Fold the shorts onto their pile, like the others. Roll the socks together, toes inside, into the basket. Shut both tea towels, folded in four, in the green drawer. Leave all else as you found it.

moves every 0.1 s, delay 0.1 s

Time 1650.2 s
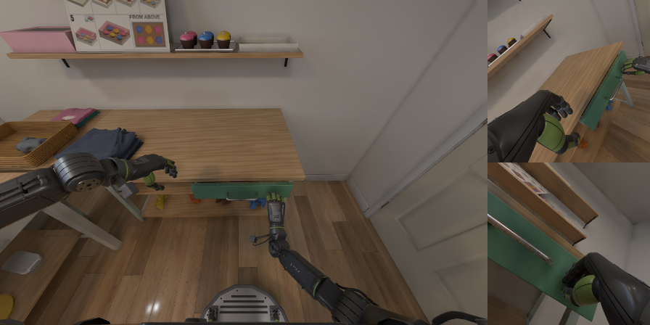C546 R531670354499541591500409541004t515537625i521556626m504557626r488557622l472559609e567631248 L438608331509598515452518414038t515480624i521427626m505426625r487427622l472425609e369562249 E500546

R502499507
R501499509m500501500
R501499511
R501499512
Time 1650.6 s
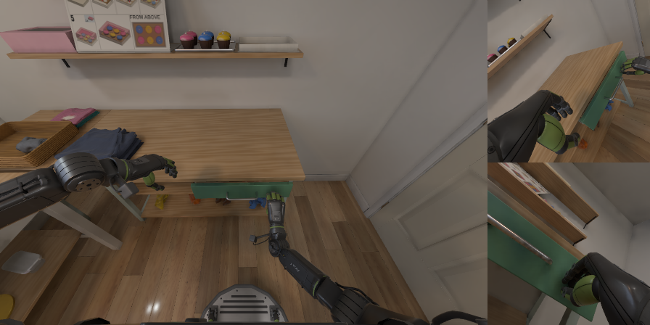C546 R531670355499541591500409541004t515537625i521556625m504557626r488557622l472559609e567631249 L438608331509598515452518414038t515480624i521427626m505426625r487427622l472425609e369562249 E500546

R502499512
R502499512i501513503m500501500
R501499512
R501499512
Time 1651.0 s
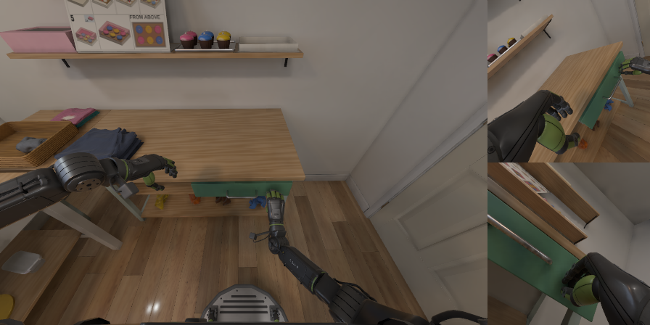C546 R531670357499541591500409541004t515537625i521556625m504557625r488557622l472559609e566631251 L438608331509598515452518414038t515480624i521427626m505426625r487427622l472425609e369562249 E500546

R502499512
R502499512m501500500
R502499512
R501499512m500499500
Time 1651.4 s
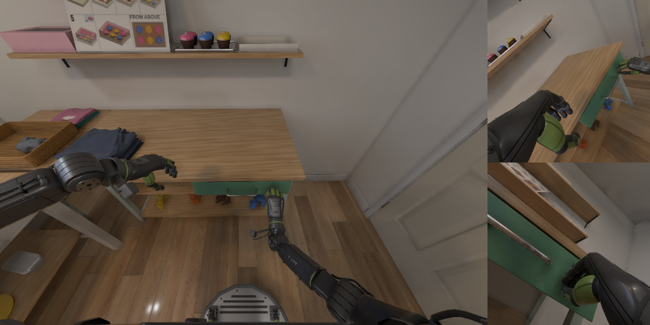C546 R531670360499541591500409541004t515537625i521556625m505557625r488557622l472559609e565630254 L438608331509598515452518414038t515480624i521427626m505426625r487427622l472425609e369562249 E500546

R501499512i501514503
R502499512
R502499512
R502499512
